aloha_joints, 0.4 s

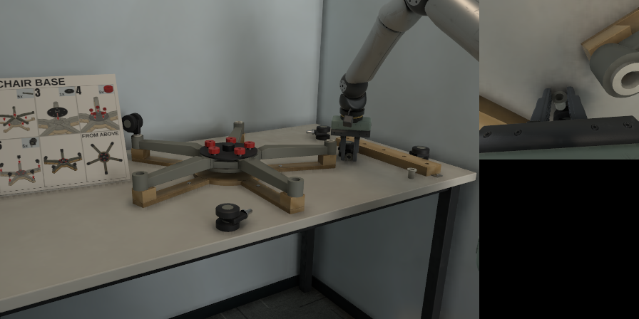R joints 19 50 -15 88 9 37 35, 558 -315 19, 4 -13 -99, 94 34 -1, 24. Torso joints 460. Camera 75 974 427, 54 -79 -30, -82 -57 1
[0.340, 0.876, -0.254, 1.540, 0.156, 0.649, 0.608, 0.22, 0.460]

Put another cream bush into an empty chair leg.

[0.330, 0.798, -0.268, 1.538, 0.146, 0.730, 0.609, 0.00, 0.460]
